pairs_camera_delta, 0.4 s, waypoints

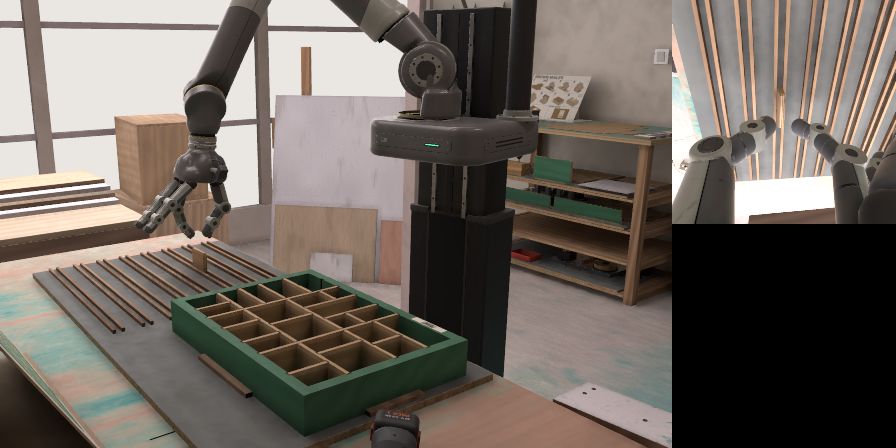R -304 9 1542, -8 98 18, -81 4 -58, 18, tips 0 -22 176, 30 125 157, 0 19 178, -30 122 160. Base. Camera 502, 0 -97 -25

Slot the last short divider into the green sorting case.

position x=-1 y=+33 z=+9 rotation rx=+0.2 ry=-0.1 rz=+0.3 grip=-1 thumb thumb_x=+0 thumb_y=+1 thumb_z=-1 index index_x=+0 index_y=+0 index_z=+0 middle middle_x=+0 middle_y=-1 middle_z=+0 ring ring_x=+0 ring_y=+3 ring_z=-3 | base forward=+0 left=+0 turn_left=+0.0
